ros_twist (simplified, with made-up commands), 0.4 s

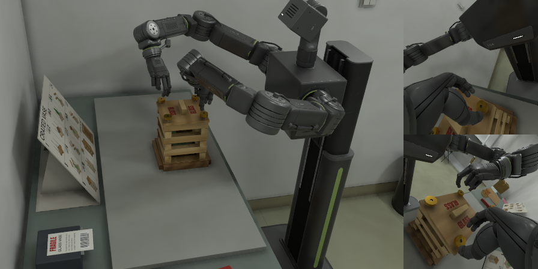R 523 -102 1091, 0 1 -100, -25 97 1, 38, tips 13 14 105, 20 65 105, 6 65 105, -9 34 56, -18 33 50. L 402 20 1092, -1 0 -100, 58 82 0, 38, tips 13 -14 104, 20 -64 106, 5 -65 105, -9 -34 55, -18 -33 50. Base. Camera 770 1274 1788, -24 -82 -53, -97 25 5

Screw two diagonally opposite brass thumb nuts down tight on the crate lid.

right_twist: {linear: {x: 0.003, y: 0.001, z: -0.059}, angular: {x: -0.01, y: 0.00, z: 0.02}}
right_gripper: {position: 0.039}
right_thumb: {thumb_x: 0.000, thumb_y: 0.000, thumb_z: 0.000}
right_index: {index_x: 0.000, index_y: 0.000, index_z: 0.000}
right_middle: {middle_x: 0.000, middle_y: 0.000, middle_z: 0.000}
right_ring: {ring_x: 0.000, ring_y: 0.000, ring_z: 0.000}
right_little: {little_x: 0.000, little_y: 0.000, little_z: 0.000}
left_twist: {linear: {x: 0.002, y: 0.001, z: -0.058}, angular: {x: -0.01, y: -0.01, z: 0.01}}
left_gripper: {position: 0.038}
left_thumb: {thumb_x: 0.000, thumb_y: 0.000, thumb_z: 0.000}
left_index: {index_x: 0.000, index_y: 0.000, index_z: 0.000}
left_middle: {middle_x: 0.000, middle_y: 0.000, middle_z: 0.000}
left_ring: {ring_x: 0.000, ring_y: 0.000, ring_z: 0.000}
left_little: {little_x: 0.000, little_y: 0.000, little_z: 0.000}
cmd_vel: {linear: {x: 0.000, y: 0.000}, angular: {z: 0.000}}
